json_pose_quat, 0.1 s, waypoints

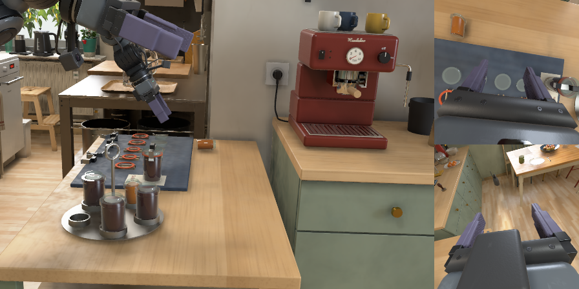R 526 -291 1249, 93 -9 -36, -10 -100 1, 94. L 441 535 960, 54 -1 -84, -2 -100 0, 70. Base. Camera 568 -961 1302, 3 96 -28, 100 -1 4
{"right": {"position": [0.526, -0.291, 1.249], "rotation": [0.030, 0.824, -0.039, 0.565], "gripper": 0.094}, "left": {"position": [0.441, 0.535, 0.960], "rotation": [0.003, 0.959, -0.011, 0.282], "gripper": 0.070}, "base": [0.000, 0.000, 0.000]}

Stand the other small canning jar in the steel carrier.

{"right": {"position": [0.526, -0.291, 1.250]}, "left": {"position": [0.440, 0.564, 0.958], "rotation": [0.004, 0.954, -0.007, 0.299]}, "base": [-0.001, 0.000, 0.000]}
